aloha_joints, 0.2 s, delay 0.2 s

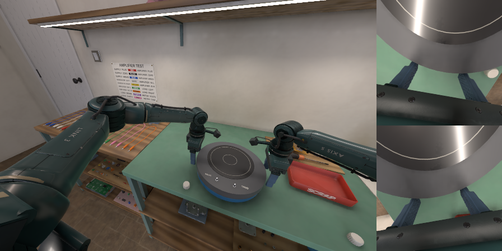R joints 87 29 -93 77 -92 85 -41, 542 -151 54, -1 -1 -100, 100 0 -1, 80. L joints 96 27 -109 77 99 -76 -42, 544 154 54, 0 0 -100, -100 0 0, 80. Torso joints 335. Base. Camera 114 32 486, 80 30 -51, 35 -94 0
[1.674, 0.479, -1.897, 1.343, 1.728, -1.328, -0.742, 0.73, 1.512, 0.500, -1.630, 1.346, -1.600, 1.486, -0.718, 0.72, 0.335, 0.000, 0.000, 0.000]

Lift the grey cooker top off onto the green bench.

[1.677, 0.475, -1.920, 1.343, 1.736, -1.306, -0.741, 0.73, 1.504, 0.499, -1.633, 1.342, -1.606, 1.477, -0.723, 0.73, 0.335, 0.000, 0.000, 0.000]
